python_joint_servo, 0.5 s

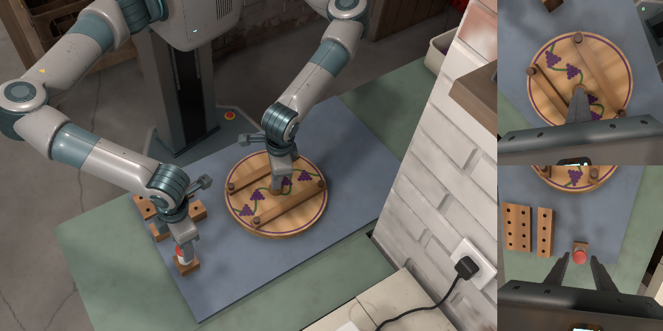R joints 111 61 -118 93 -81 80 -53, 602 -477 899, 0 0 -100, 99 -16 0, 52. L joints 95 -7 -104 73 -81 77 -44, 591 -165 841, 0 0 -100, -85 53 0, 0. Torso joints 631. Base. Camera 1108 -698 1966, -44 37 -81, 65 76 -1
right.servo_j([1.939, 1.072, -2.067, 1.621, -1.409, 1.398, -0.918])
right.gripper.move(0.052)
left.servo_j([1.652, -0.129, -1.822, 1.268, -1.413, 1.347, -0.760])
left.gripper.move(0.000)
torso.move(0.631)
base.move(0.000, 0.000, 0.000)

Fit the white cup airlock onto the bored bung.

right.servo_j([1.904, 1.073, -2.076, 1.624, -1.426, 1.356, -0.905])
right.gripper.move(0.034)
left.servo_j([1.751, 0.128, -1.803, 1.638, -1.404, 1.345, -0.677])
left.gripper.move(0.017)
torso.move(0.632)
